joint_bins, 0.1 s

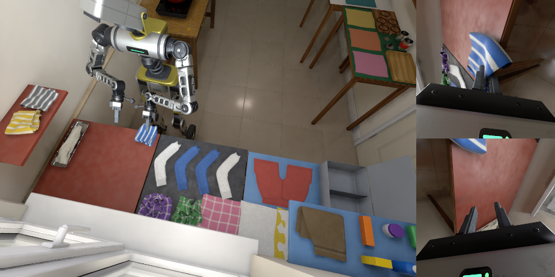R joints 8 36 -54 133 -13 -84 -53, 371 -130 898, 72 0 -69, 62 43 65, 39. L joints 41 19 -109 109 -15 -96 19, 342 36 807, 78 5 -62, -62 -4 -79, 8. Torso joints 475. Base. Camera 867 557 1980, -43 -9 -90, -25 97 2

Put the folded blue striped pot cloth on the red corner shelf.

128 128 128 128 128 128 128 90 131 130 132 133 133 127 124 13 128 128 128 128
